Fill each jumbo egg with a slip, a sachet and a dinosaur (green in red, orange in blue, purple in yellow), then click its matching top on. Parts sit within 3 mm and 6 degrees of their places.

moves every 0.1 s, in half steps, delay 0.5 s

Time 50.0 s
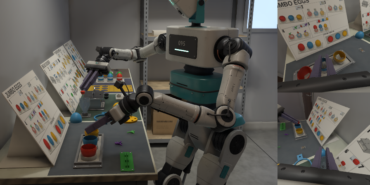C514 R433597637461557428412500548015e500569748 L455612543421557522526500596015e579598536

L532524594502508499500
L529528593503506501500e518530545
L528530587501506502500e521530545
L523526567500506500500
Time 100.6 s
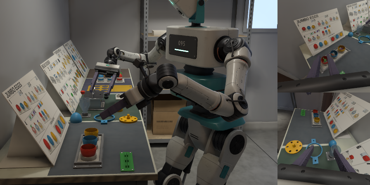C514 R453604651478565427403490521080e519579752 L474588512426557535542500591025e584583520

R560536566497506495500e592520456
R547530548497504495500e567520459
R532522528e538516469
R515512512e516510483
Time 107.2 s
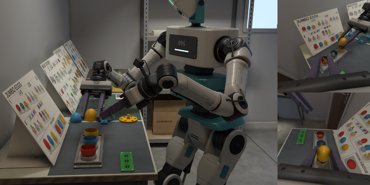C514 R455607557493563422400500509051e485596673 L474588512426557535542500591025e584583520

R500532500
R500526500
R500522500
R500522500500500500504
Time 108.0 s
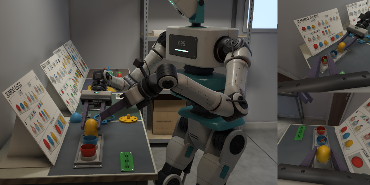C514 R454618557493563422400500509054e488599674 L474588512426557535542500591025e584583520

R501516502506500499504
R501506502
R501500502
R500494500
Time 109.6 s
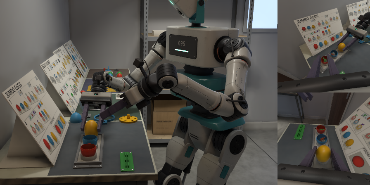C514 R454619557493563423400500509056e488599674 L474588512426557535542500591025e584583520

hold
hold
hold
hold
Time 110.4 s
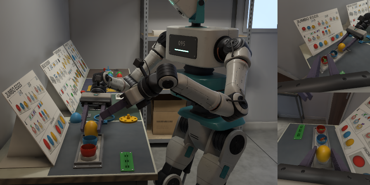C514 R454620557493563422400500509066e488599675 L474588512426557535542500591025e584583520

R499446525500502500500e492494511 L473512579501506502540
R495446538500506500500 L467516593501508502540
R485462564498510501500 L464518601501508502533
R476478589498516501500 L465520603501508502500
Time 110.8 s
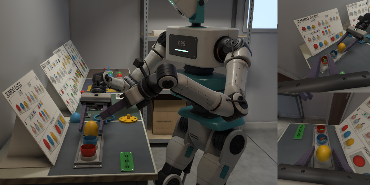C514 R454620557493563423400500509072e488599675 L474588512426557535542500591025e584583520

R472488599500520500500 L467522602501508502500e472528534
R472488599500520500500 L466524600501508502500e470526538
R472490599498520501500 L465526599501506502500e470522538
R473490601498520501500 L466528600501506502500e471520540
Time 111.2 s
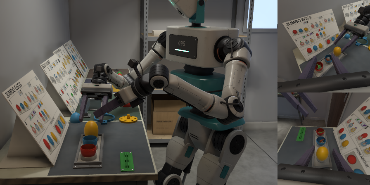C514 R454609562491563423401500511072e486598678 L469591528427557538546500589065e581587524

R473490601498520501500e526498579 L468530599501508502500e469520540
R472488599498520501500e527494576 L467532598501508502500e468518543
R471490602500520500500e530488577 L467534598501508502500e469516545
R471488602500520500500 L467534598501508502500e470514547
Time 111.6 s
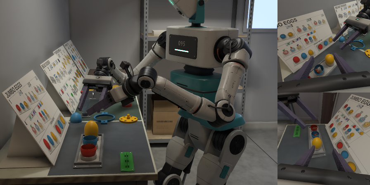C514 R448605583480562424403500525072e488599695 L461596551429556543552500586079e575592531

R473488601498520501500 L468538595501506502500e471514548
R471490602498522501500 L469540594501506502500e470512551
R471490602498522501500 L469540594501506502500e471508553
R471488602500520500500 L469538590501506502500e470504551
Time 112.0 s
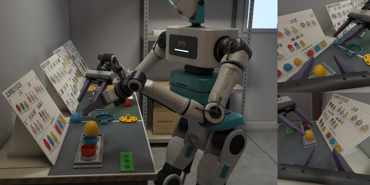C514 R442603606468561427408499540072e494599713 L453602573431555547556500583079e568597540

R471488602500520500500 L475532571501506502500e476502541
R471490602498522501500 L484522548
R474490603498522501500 L492510524500502500500
R472490604500522500500
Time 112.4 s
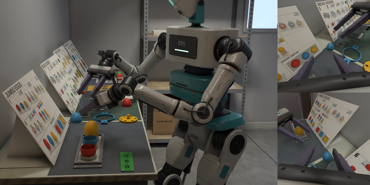C514 R437600626458560432415499552072e502595730 L447610592433554551560500580079e562599551

R471490602500522500500
R474492599498520501500
R480494580500516500500
R485496555500512500500
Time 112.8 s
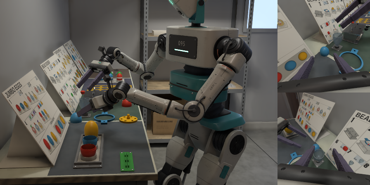C514 R430597651446558439425500566072e514592740 L440618611435553554564500577079e556600560

R491498527
R497500508
hold
hold
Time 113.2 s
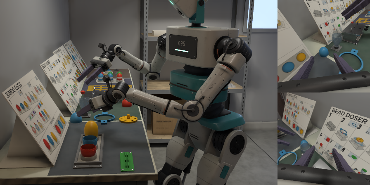C514 R425595674437557447436500577072e523593743 L440618612435553555565500576079e556600561

hold
hold
hold
R500502500
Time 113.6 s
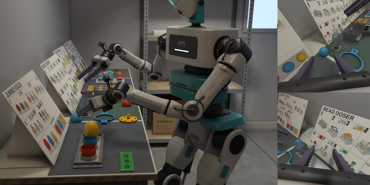C514 R423594681435557451440500580072e525593743 L440618612435553555565500576079e556600561

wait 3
Le499494489
Le497484468
Le494474454
Le493468452
Le493462454
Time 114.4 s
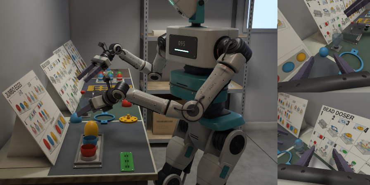C514 R423594681435557451440500580072e525593743 L440618612435553555565500576079e556600561

Le492460457
Le489460461
L494504505e486466476
L480514517e477480507
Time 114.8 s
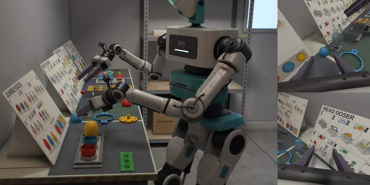C514 R423594681435557451440500580072e525594743 L440618612435553555564500577079e555596555

L464524530
L455530539
L454530541
L456530538
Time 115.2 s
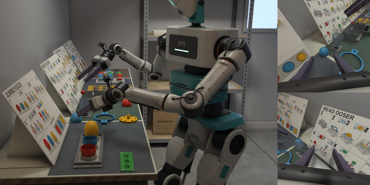C514 R423594681435557451440500580072e526593743 L440618612435553555564500577079e553588545

L462526531
L470522524
L478516518
L487512509
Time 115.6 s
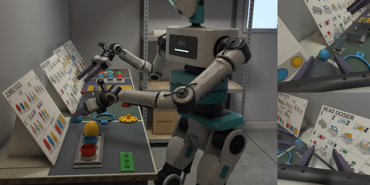C514 R423594681435557451440500580072e525593743 L432624619435553555565500576079e546585552

L495508503
hold
hold
hold
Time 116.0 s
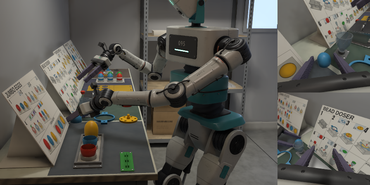C514 R423594681435557451440500580072e525593743 L424629625435553555565500576079e540583565

L500502500500500500469
hold
hold
hold
hold
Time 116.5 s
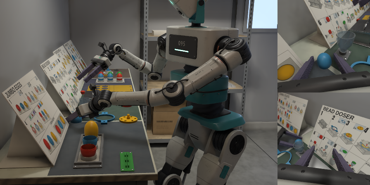C514 R423594681435557451440500580072e525593743 L423631626435553555565500576079e538583569

hold
hold
hold
L500492500
L500474500
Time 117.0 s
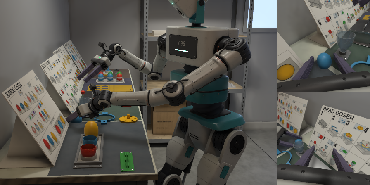C514 R423594681435557451440500580072e525593743 L423631626435553555565500576079e538583569

L502450499500500500495
L505430493
L509426491
L510440493
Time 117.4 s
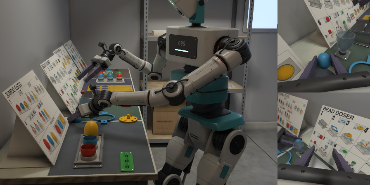C514 R423594681435557451440500580072e525593743 L423631626435553555565500576052e538583569

L507458496
L502480499
hold
L500500500
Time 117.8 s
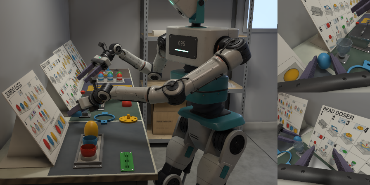C514 R423594681435557451440500580072e525593743 L423621626435553555564500577052e538580563

hold
L503498492
L510492470
L519486445500502500500
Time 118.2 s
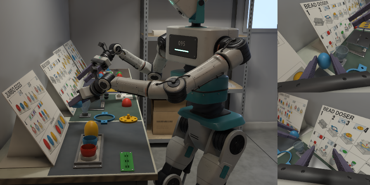C514 R423594681435557451440500580072e525593743 L425611624435553555564500576051e538577558

L528482423
L533482411500504500500
L533482407
L533484407502504499500
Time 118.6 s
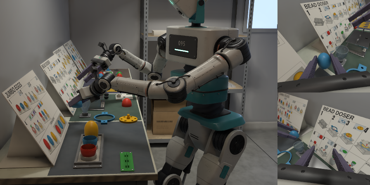C514 R423594681435557451440500580072e525593743 L425611624435553555565500576051e538577558

L533486407502504499500
L532490405500504500500
L532492405500504500500
L532496405
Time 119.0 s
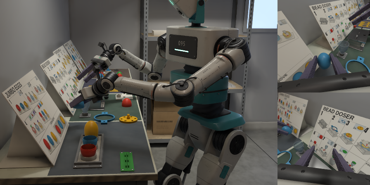C514 R423594681435557451440500580072e525593743 L431607608436553555565500576051e545577545

L532498405500502500500
L534500404500504500500
L534504404
L533508407500504500500
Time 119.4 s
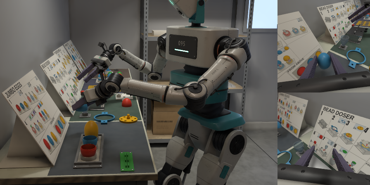C514 R423594681435557451440500580072e525593743 L438604587437552557567500574051e554577534

L533510409
L527514421
L518524448
L510528475499502498500
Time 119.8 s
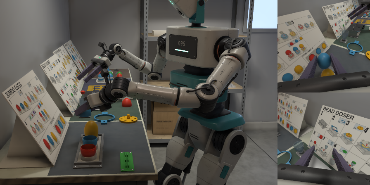C514 R423594681435557451440500580072e525593743 L446603565438552559569500572051e562576527

L503516492
hold
L500500500
hold
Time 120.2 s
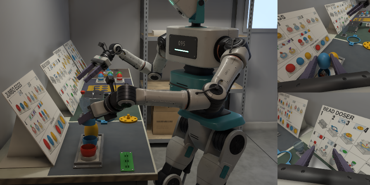C514 R423594681435557451440500580072e525593743 L453606546439552560570500571051e567575523

L498508501
L498526501
L498540501
L498538501
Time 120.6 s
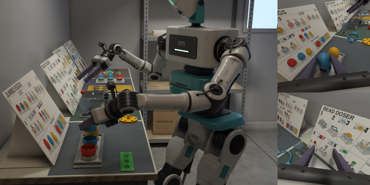C514 R423594681435557451440500580072e525593743 L454609542440553561571500570051e566575523

L499530498
L500526500
L500524500500498500504
L500524500
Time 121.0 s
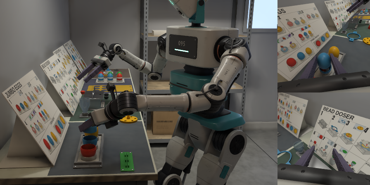C514 R423594681435557451440500580072e525593743 L454612543440553561571500570051e566576524

L500530500499500498504
L500530500
L500526500
L500514500497498495504
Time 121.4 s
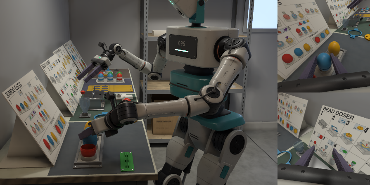C514 R423594681435557451440500580072e525593743 L454619543440552561571500570054e565578526

L500506500
R497500499 L500500500499500498500
L500496500
hold
